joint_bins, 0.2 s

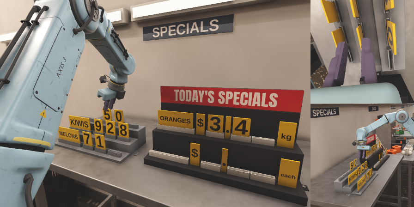R joints -22 34 -3 83 11 69 76, 591 269 187, 0 42 -91, 100 -1 -1, 22. Torso joints 497. Base. Camera 30 -233 357, 87 44 -22, 44 -90 -3

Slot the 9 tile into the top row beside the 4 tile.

114 137 128 122 132 117 143 78 128 128 128 128
